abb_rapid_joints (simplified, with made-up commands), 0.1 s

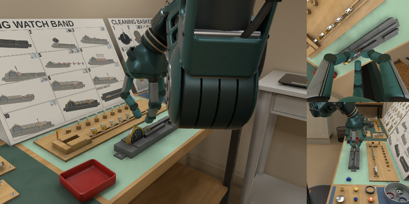R joints 73 5 111 40 -102 116, 242 -300 70, 0 -1 -100, -100 -7 0, 21, tips 0 -19 153, 16 9 153, -17 10 153. Torso joints 779. Base. Camera 88 206 295, 25 -90 -35, -96 -28 3
MoveAbsJ [73.3,5.4,110.8,39.9,-102.1,116.0], v10, fine, tool0;
g_MoveTo 21.2;
Set_thumb [0.0,-18.9,152.7];
Set_index [16.2,9.4,152.7];
Set_middle [-16.5,9.5,152.8];
Set_torso [778.7];
Set_base [0.0,0.0,0.0];

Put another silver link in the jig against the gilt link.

MoveAbsJ [70.5,9.3,108.6,37.4,-99.2,122.9], v200, fine, tool0;
g_MoveTo 16.9;
Set_thumb [0.0,-16.4,152.2];
Set_index [14.3,8.4,152.2];
Set_middle [-14.6,8.6,152.3];
